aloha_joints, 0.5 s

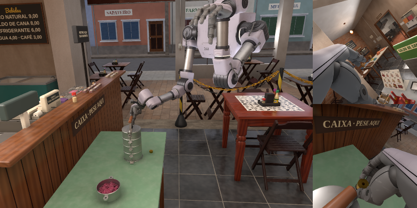R joints 7 -2 77 -42 -85 117, 449 -380 1027, 24 -9 -97, -31 -95 1, 17, tips 14 30 124, 22 62 125, 5 62 125, -12 43 56, -28 40 51. L joints 52 3 126 0 -106 0, 566 291 1588, 57 5 -82, -82 -2 -57, 96, tips 15 12 123, 26 -105 124, 5 -106 125, -16 -106 122, -40 -102 103. Torso joints 748. Base. Camera 1230 825 1601, -60 -73 -31, -77 64 -3
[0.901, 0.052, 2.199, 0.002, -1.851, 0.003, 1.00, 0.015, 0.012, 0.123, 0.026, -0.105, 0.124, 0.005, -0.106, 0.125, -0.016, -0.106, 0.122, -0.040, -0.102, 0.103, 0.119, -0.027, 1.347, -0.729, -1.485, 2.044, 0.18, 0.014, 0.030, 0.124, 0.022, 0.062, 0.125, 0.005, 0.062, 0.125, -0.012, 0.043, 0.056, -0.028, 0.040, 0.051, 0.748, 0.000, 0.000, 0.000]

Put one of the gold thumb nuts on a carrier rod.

[0.902, 0.052, 2.199, 0.002, -1.852, 0.003, 1.00, 0.015, 0.012, 0.123, 0.026, -0.105, 0.124, 0.005, -0.106, 0.125, -0.016, -0.106, 0.122, -0.040, -0.102, 0.103, -0.069, 0.066, 1.572, -0.537, -1.131, 1.539, 0.20, 0.014, 0.029, 0.124, 0.022, 0.063, 0.125, 0.005, 0.063, 0.125, -0.012, 0.043, 0.056, -0.028, 0.041, 0.051, 0.748, 0.000, 0.000, 0.000]
